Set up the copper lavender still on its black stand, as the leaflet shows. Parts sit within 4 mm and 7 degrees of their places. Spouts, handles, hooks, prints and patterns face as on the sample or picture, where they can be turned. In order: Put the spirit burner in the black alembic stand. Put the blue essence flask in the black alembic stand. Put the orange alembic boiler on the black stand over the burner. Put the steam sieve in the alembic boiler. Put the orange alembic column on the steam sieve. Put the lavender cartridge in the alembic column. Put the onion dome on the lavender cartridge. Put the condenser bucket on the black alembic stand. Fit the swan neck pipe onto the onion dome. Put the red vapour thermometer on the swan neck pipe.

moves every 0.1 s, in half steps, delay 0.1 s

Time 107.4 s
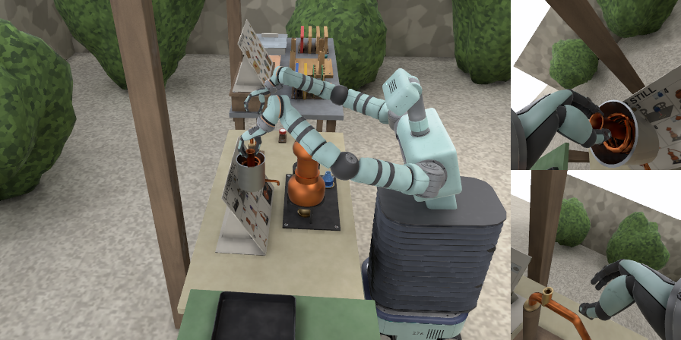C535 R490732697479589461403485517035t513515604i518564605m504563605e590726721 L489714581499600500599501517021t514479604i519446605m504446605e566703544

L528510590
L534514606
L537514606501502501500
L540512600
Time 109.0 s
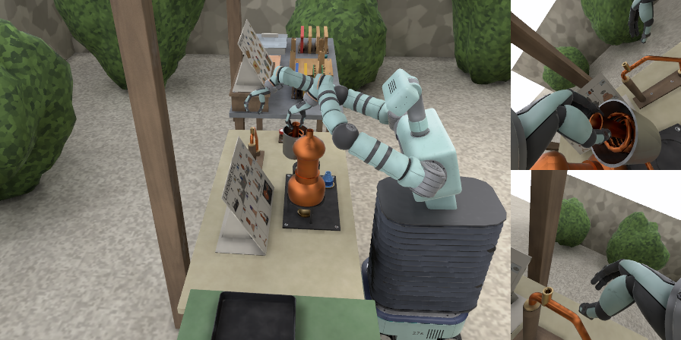C535 R490732697479589460403485517035t513515604i518564605m504563605e590726721 L535725650498600500599502516021t514479604i519446605m504446605e572697581

L549522525
L538526516501502499500
L527528511t502478493i498514495m500506498
L517524506
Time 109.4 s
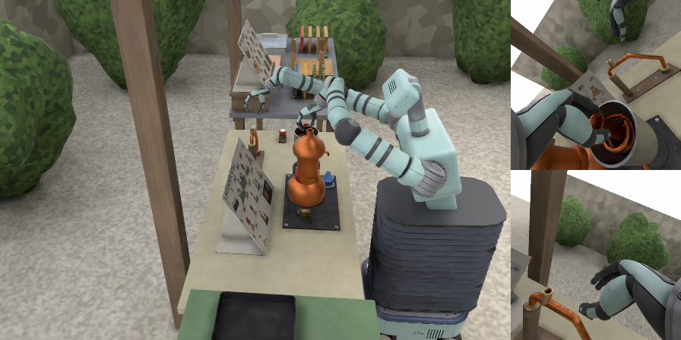C535 R490732697479589460403485517035t513515604i518564605m504563605e590726720 L546732656499600500599501515021t514479604i519446605m504446605e574697585

L511518503
L507510499
L504502496
hold
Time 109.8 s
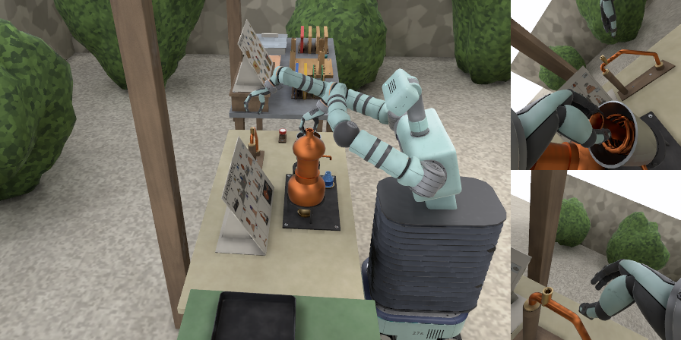C535 R490732697479589460403485517035t513515604i518564605m504563605e590726720 L548738658499600500599501515021t514479604i518445605m503445605e574699586

L503492497
hold
hold
hold
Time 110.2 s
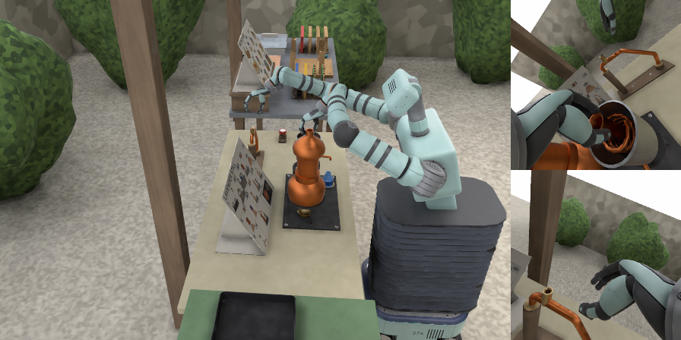C535 R490732697479589460403485517035t513515604i518564605m504563605e590726720 L548738658499600500599501515021t514479604i518445605m503445605e574699586

hold
L502492496
L500492494
hold
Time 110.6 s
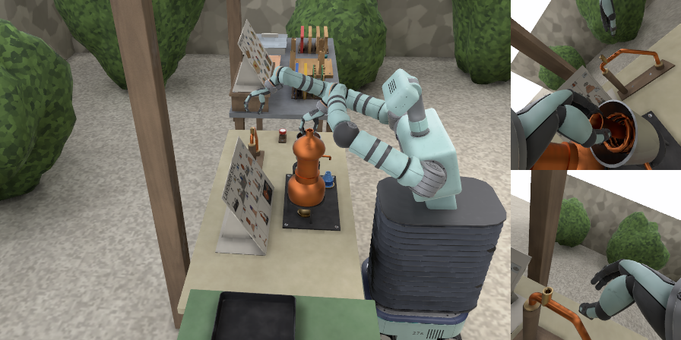C535 R490732697479589460403485517035t513515604i518564605m504563605e590726720 L548738658499600500599501515021t514479604i518445605m503445605e574699586

hold
hold
L502496496
L502500493
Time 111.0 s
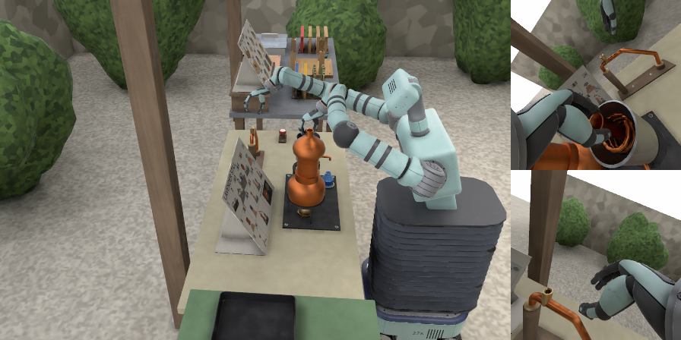C535 R490732697479589460403485517035t513515604i518564605m504563605e590726720 L548738658499600500599501515021t514479604i518445605m503445605e574699586

L503500492
L502500493
L502500493e493518504
L503502492500498500500e493518501
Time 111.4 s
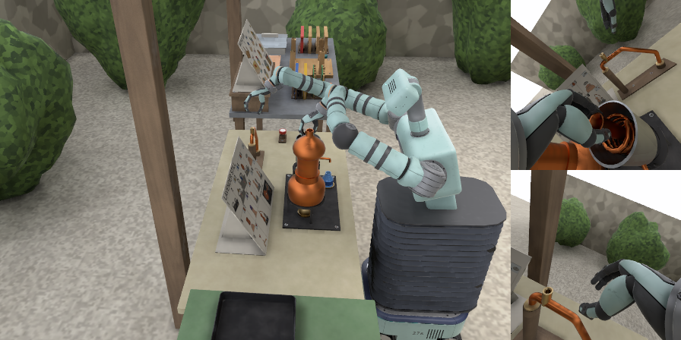C535 R490732697479589460403485517035t513515604i518564605m504563605e590726720 L547740657499600500599501515021t514479604i518445605m503445605e573700585

L503510494e494516500
L503514497500500500500t501478493e496514501
L503516497
L503512497
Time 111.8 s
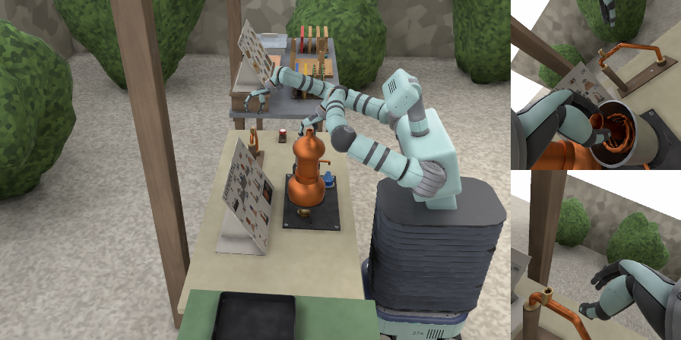C535 R490732697479589460403485517035t513515604i518564605m504563605e590726720 L547744656499600500599501516021t514479604i518445605m503445605e572703584

L506512497
L507514499
L506514506493500498500t501482494i498517494m501509498
L505512514487500498500
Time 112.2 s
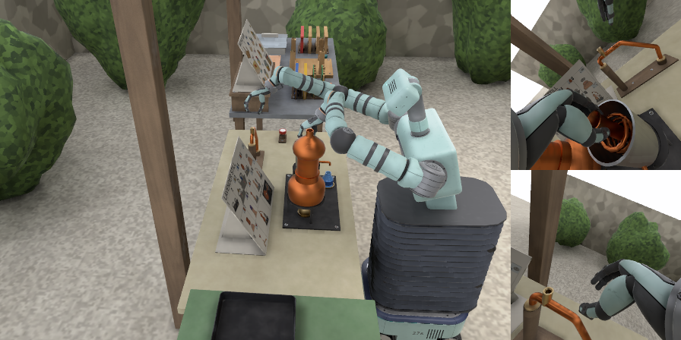C535 R490732697479589461403485517035t513515604i518564605m504563605e590726720 L547746656499600500599501516019t513475604i519443606m503444605e571704584

hold
L508506503
hold
hold
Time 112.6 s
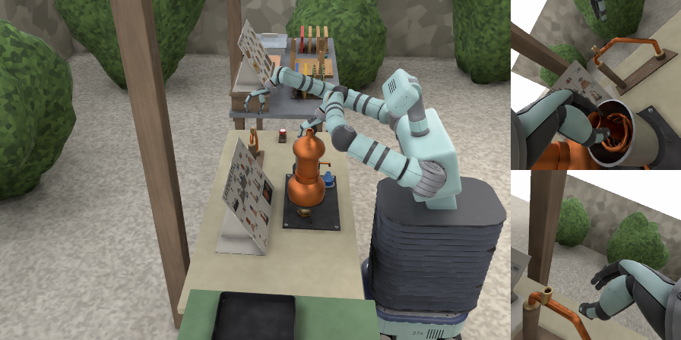C535 R490733697479589460403485517035t513515604i518564605m504563605e590726720 L547749658500600494599501516020t513477604i518444605m503445606e573705589

L504484496
L503476497
L503470497
L503468497
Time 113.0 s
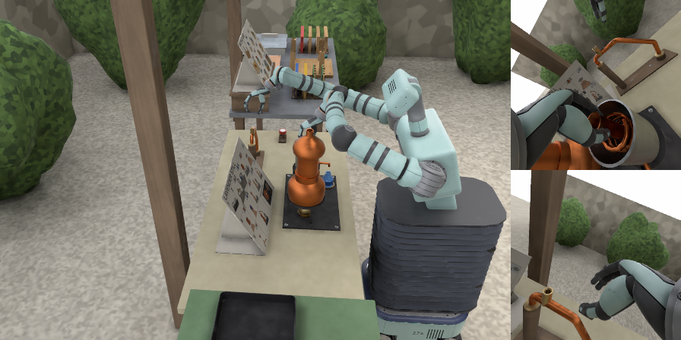C535 R490732697479589460403485517035t513515604i518564605m504563605e590726721 L547747658500600495599501516020t513477604i518445605m503445606e573704589

L503472497
L503476497
L503484497
hold
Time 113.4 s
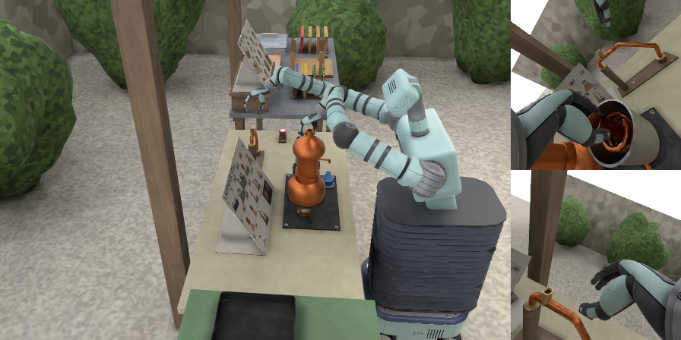C535 R490732697479589460403485517035t513515604i518564605m504563605e590726720 L547743658500600495599501516020t513477604i518445605m503445606e574702589

hold
hold
hold
hold
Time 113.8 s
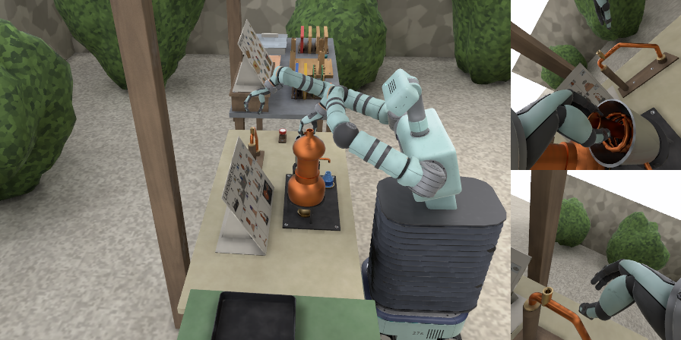C535 R490732697479589460403485517035t513515604i518564605m504563605e590726720 L547742658500600495599501516020t513477604i518445605m503445606e574702589

hold
L503502494500504500500
L503512494500506500500
L502514496
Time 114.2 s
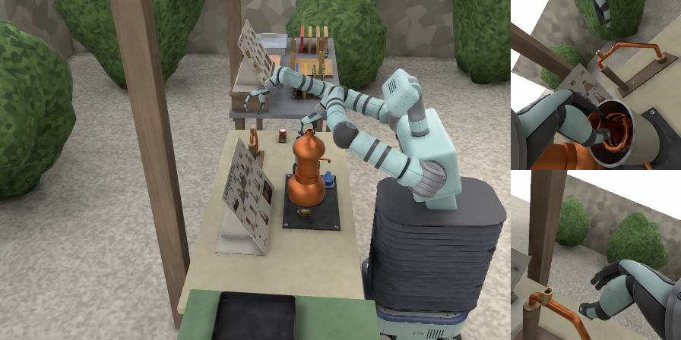C535 R490732697479589460403485517035t513515604i518564605m504563605e590726720 L547743658500600494599501515020t513477604i518445605m503445606e574702588

L502512496
L503512497
L504510499
L503506497t500480493i499515495m501508496
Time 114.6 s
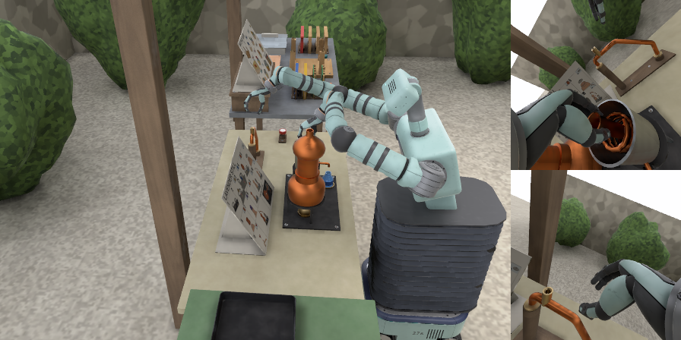C535 R490732697479589460403485517035t513515604i518564605m504563605e590726721 L547748658500600494599501513020t513477604i518445605m503445606e572705588

L503504497
L506500500499500501500
L507496502497500503500
L506494500497500503500
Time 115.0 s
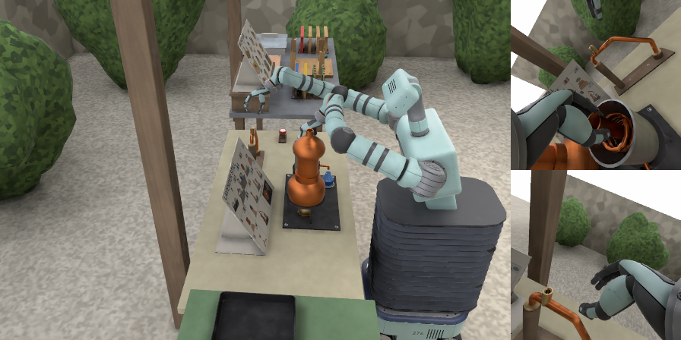C535 R490732697479589460403485517035t513515604i518564605m504563605e590726721 L547750658499600494599502513020t513478604i518445605m504445606e572706588

hold
hold
R504512496m500501500 L503498497t501490497i500507498m500504498
R506528494 L503496497t501500500i500500501m500501500
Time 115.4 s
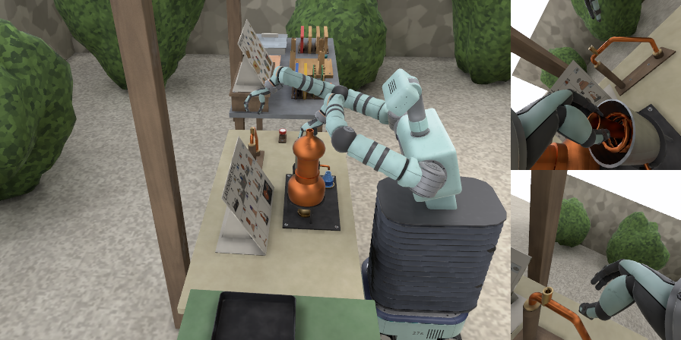C535 R490732697479589460403485517035t513515604i518564605m504563605e590726720 L547750658498600492599503513020t512478604i518445605m504445606e573706589

R504540496499500501500 Lt500501500i500499500m500499500
R504544496 L503492497t500501500i499498500m500498500
R503534497 L503478497t500502500i500498499m500498500e500502500
R503520497 L503458497t500502500i500498500m500497500e504492504
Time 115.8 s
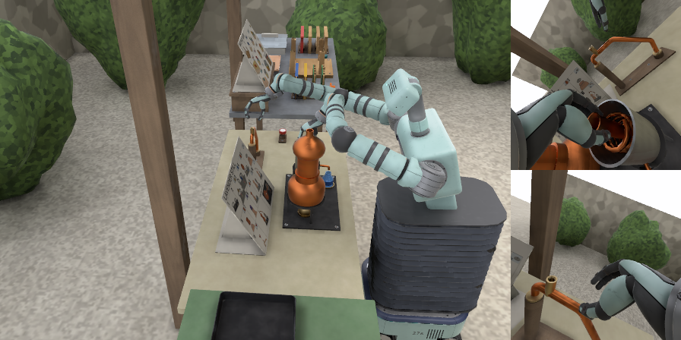C535 R490741696479589460403484517036t513515604i518564605m504564605e592731723 L547750658498600492599503513024t512480604i518443606m503443606e573706589

R504506496 L503440497500502500500t500508500i500492500m500490499e508480503
L500428494501504501500t500514499i500485499m500484498
R503496497 L492428491501506501500t500516500i500483500m500483499
L482436487501508501500t500511500i500489500m500490500
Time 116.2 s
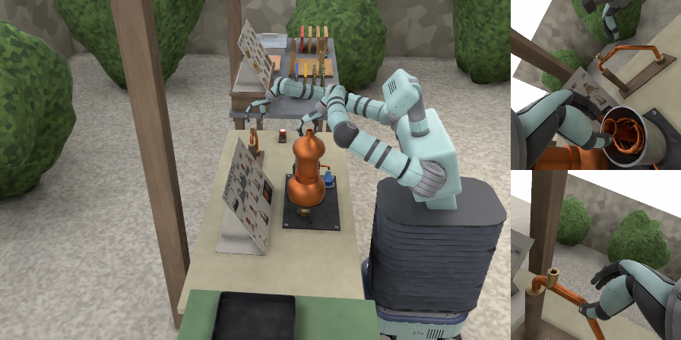C535 R491745696479589460403484517036t513515604i518564605m504564605e592733723 L547739658498600493599503512040t512487604i518435605m503434605e574701588

L472444482501508501500t500505500
L462452478500510503500
L451462472501512504500
L440470466503512503500
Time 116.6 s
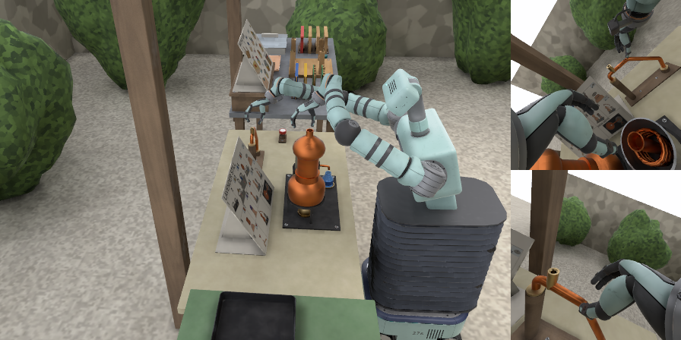C535 R490745696479589460403484517036t513515604i518564605m504564605e592733723 L540726655496600494600504505061t512497604i518424605m503424605e574697585

L432478463503514503500
L427486459503516506500
L429492454503518506500
L436496453501518504500
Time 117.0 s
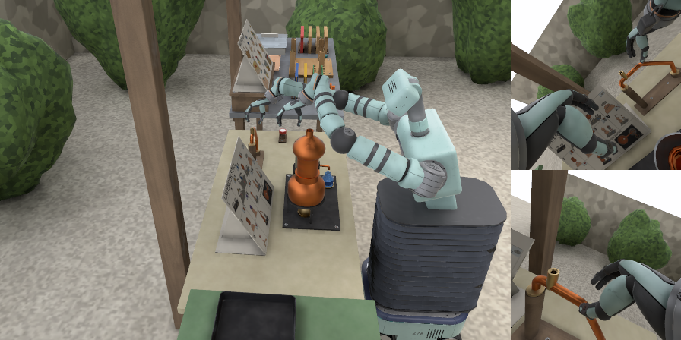C535 R490745696479589460403484517036t513515604i518564605m504564605e592733723 L525722647493600496600507494061t512497604i518424605m503424605e570702578

L447496451501516504500
L456496445504514504500
L468496440504514504500
L479496434501514504500
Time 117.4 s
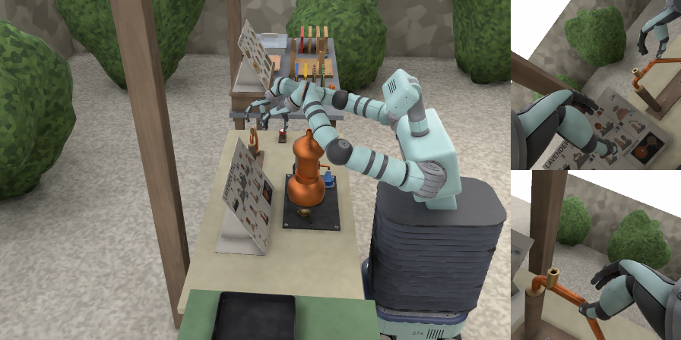C535 R490745696479589460403484517036t513515604i518564605m504564605e592733723 L512722637490600499598510481061t512497604i518424605m503424605e565707567

L490496429501516504500
L500496425503516503500
L513496421501516501500
L523496417501516501500
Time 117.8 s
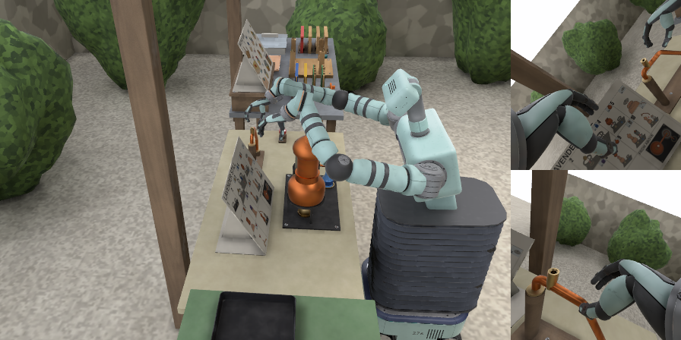C535 R490745696479589460403484517036t513515604i518564605m504564605e592733723 L508721621487599502594513470061t512497604i518424605m503424605e563711550

L532498409503516503500
L538502406503518503500e522534404
L536510410501516501500
L533518422500512500500
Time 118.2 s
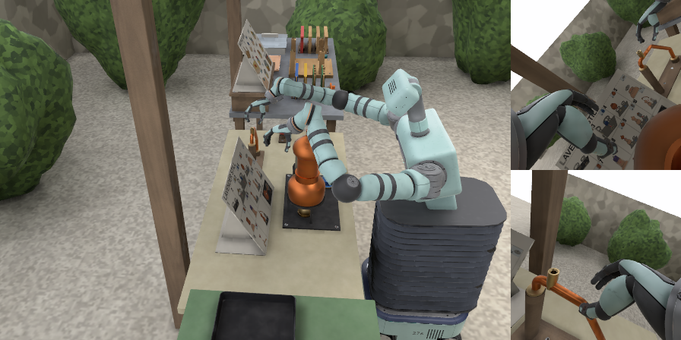C535 R490745696479589460403484517036t513515604i518564605m504564605e592733723 L514722602484599505589517458061t512497604i518424605m503424605e567717529

L526526440500508500500
L518532458501506499500
L509528478501504499500
L504520490
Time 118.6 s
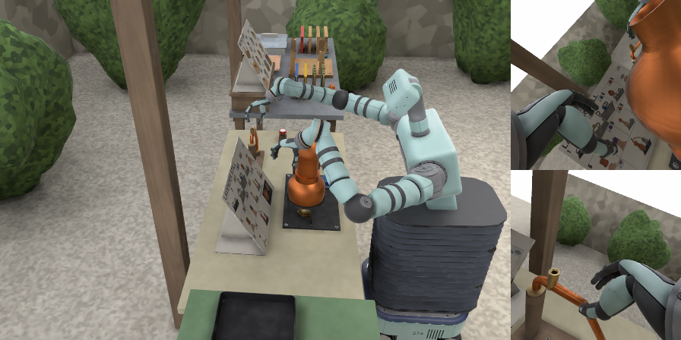C535 R491745696479589460403484517036t513515604i518564605m504564605e592733723 L520728588483598508586518452061t512497604i518424605m503424605e574723513

L503510497499502499500
L503500500
hold
hold
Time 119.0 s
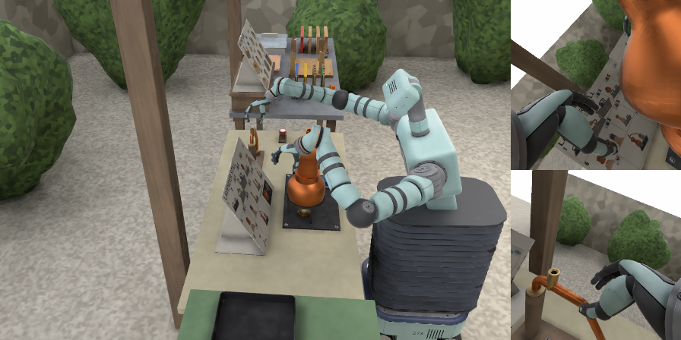C535 R490745696479589460403484517036t513515604i518564605m504564605e592733723 L520731587484598507585518450061t512497604i518424605m503424605e575725512

hold
hold
L501496501
hold
L501498501
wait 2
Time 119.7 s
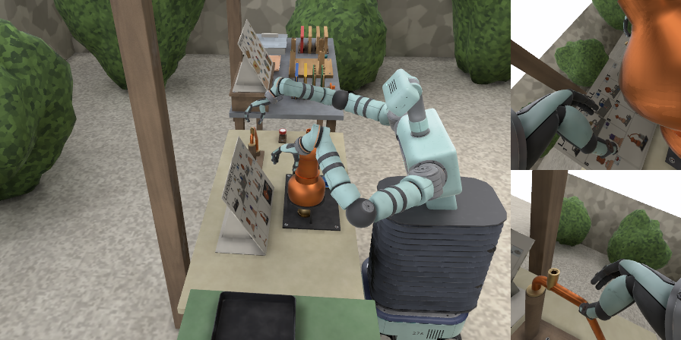C535 R490745696479589460403484517036t513515604i518564605m504564605e592733723 L520731588484598507585517450061t512497604i518424605m503424605e575725512

R503510500t500502500i500498500m500497500
R501522501501500501500t500505500i500496500m500495500
R501528501
R503530500t500504500i500497500m500495500
